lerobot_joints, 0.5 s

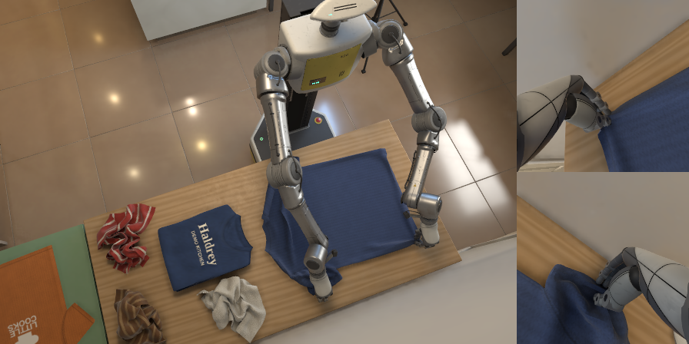R joints 76 29 -121 43 87 -18 52, 872 -279 817, 0 0 -100, 100 -1 0, 20, tips 15 31 134, 25 66 135, 6 69 135, -11 69 131. L joints 55 27 -58 61 34 -54 50, 833 177 842, 0 0 -100, -100 1 0, 0, tips 17 -41 135, 25 -56 136, 6 -55 137, -11 -52 132. Torso joints 771. Base. Camera 845 -553 2459, -31 11 -94, 34 94 0
{"right_j1.pos": 76.3, "right_j2.pos": 28.9, "right_j3.pos": -120.8, "right_j4.pos": 42.7, "right_j5.pos": 87.2, "right_j6.pos": -18.5, "right_j7.pos": 52.3, "right_grip.pos": 19, "right_thumb_x.pos": 15.4, "right_thumb_y.pos": 31.0, "right_thumb_z.pos": 133.9, "right_index_x.pos": 24.6, "right_index_y.pos": 66.2, "right_index_z.pos": 135.4, "right_middle_x.pos": 6.5, "right_middle_y.pos": 68.5, "right_middle_z.pos": 135.3, "right_ring_x.pos": -11.2, "right_ring_y.pos": 68.8, "right_ring_z.pos": 131.1, "left_j1.pos": 55.4, "left_j2.pos": 27.3, "left_j3.pos": -58.1, "left_j4.pos": 60.7, "left_j5.pos": 33.9, "left_j6.pos": -53.6, "left_j7.pos": 50.2, "left_grip.pos": 0, "left_thumb_x.pos": 16.8, "left_thumb_y.pos": -40.7, "left_thumb_z.pos": 135.1, "left_index_x.pos": 24.9, "left_index_y.pos": -56.3, "left_index_z.pos": 135.6, "left_middle_x.pos": 6.0, "left_middle_y.pos": -55.1, "left_middle_z.pos": 137.2, "left_ring_x.pos": -11.3, "left_ring_y.pos": -51.7, "left_ring_z.pos": 131.7, "t1.pos": 771.2, "forward.pos": 0.0, "left.pos": 0.0, "turn_left.pos": 0.0}

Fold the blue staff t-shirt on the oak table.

{"right_j1.pos": 76.8, "right_j2.pos": 29.7, "right_j3.pos": -122.4, "right_j4.pos": 45.0, "right_j5.pos": 83.8, "right_j6.pos": -17.5, "right_j7.pos": 56.9, "right_grip.pos": 5, "right_thumb_x.pos": 16.6, "right_thumb_y.pos": 36.3, "right_thumb_z.pos": 134.0, "right_index_x.pos": 24.6, "right_index_y.pos": 56.3, "right_index_z.pos": 135.6, "right_middle_x.pos": 6.5, "right_middle_y.pos": 58.7, "right_middle_z.pos": 135.3, "right_ring_x.pos": -11.2, "right_ring_y.pos": 59.1, "right_ring_z.pos": 131.2, "left_j1.pos": 55.5, "left_j2.pos": 27.2, "left_j3.pos": -58.1, "left_j4.pos": 60.5, "left_j5.pos": 33.9, "left_j6.pos": -53.6, "left_j7.pos": 50.2, "left_grip.pos": 0, "left_thumb_x.pos": 19.8, "left_thumb_y.pos": -65.5, "left_thumb_z.pos": 125.2, "left_index_x.pos": 22.1, "left_index_y.pos": -43.4, "left_index_z.pos": 130.5, "left_middle_x.pos": 5.8, "left_middle_y.pos": -45.1, "left_middle_z.pos": 131.9, "left_ring_x.pos": -11.3, "left_ring_y.pos": -51.6, "left_ring_z.pos": 131.7, "t1.pos": 771.1, "forward.pos": 0.1, "left.pos": 0.0, "turn_left.pos": 0.0}
